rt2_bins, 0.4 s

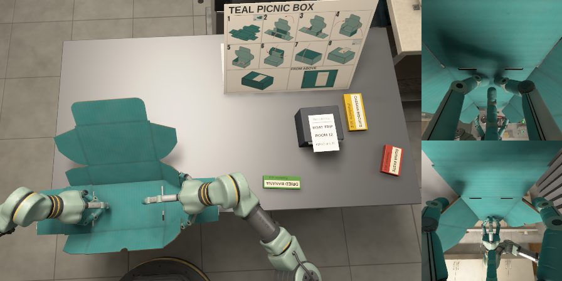R 493 -129 71, -3 75 -66, -88 30 37, 142, tips 0 -86 142, 73 41 144, -67 38 144. L 490 80 20, 2 -48 -88, 85 47 -23, 12, tips 0 13 146, 12 -7 146, -14 -8 147. Base. Camera 419 -253 1016, 25 -1 -97, -5 -100 0

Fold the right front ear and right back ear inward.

0 127 157 129 126 127 128 0 128 128 128 128 128 128 128 128 127 128 128 128 128 128 128 195 128 130 128 129 127 128 128 128 128 128 128 128
